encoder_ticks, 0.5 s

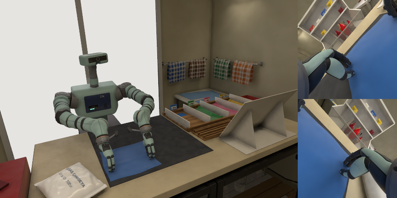R joints 91 25 -69 45 72 -68 68, 733 -86 9, 13 -2 -99, 99 -4 14, 17, tips 13 26 104, 18 56 105, 3 55 105. L joints 87 31 -65 50 72 -66 60, 733 112 9, 14 -1 -99, -99 4 -14, 18, tips 13 -26 104, 18 -56 105, 3 -56 105. Torso joints 264. Base. Camera 1530 -236 589, -87 39 -31, 43 90 -5
3085,2334,1263,2562,2863,1270,2827,17,13,26,104,18,56,105,3,55,105,3043,2397,1314,2622,2867,1302,2732,18,13,-26,104,18,-56,105,3,-56,105,264,0,0,2048

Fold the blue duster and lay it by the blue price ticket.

3076,2361,1260,2629,2857,1243,2872,23,12,20,105,18,56,106,3,55,105,3032,2422,1312,2681,2860,1281,2771,23,13,-20,105,18,-55,106,3,-56,106,263,0,0,2048
